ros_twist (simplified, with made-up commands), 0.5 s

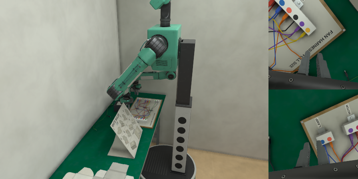R 392 -371 76, -3 -16 -99, -97 23 0, 16. L 374 -1 80, -1 1 -100, 79 61 0, 16. Base. Camera -165 1485 990, 27 -87 -41, -96 -29 -3

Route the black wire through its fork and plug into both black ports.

right_twist: {linear: {x: 0.140, y: -0.045, z: 0.000}, angular: {x: 0.14, y: -0.05, z: -0.25}}
right_gripper: {position: 0.016}
left_twist: {linear: {x: 0.172, y: 0.013, z: 0.000}, angular: {x: -0.02, y: -0.01, z: 0.70}}
left_gripper: {position: 0.016}
cmd_vel: {linear: {x: 0.000, y: 0.000}, angular: {z: 0.000}}
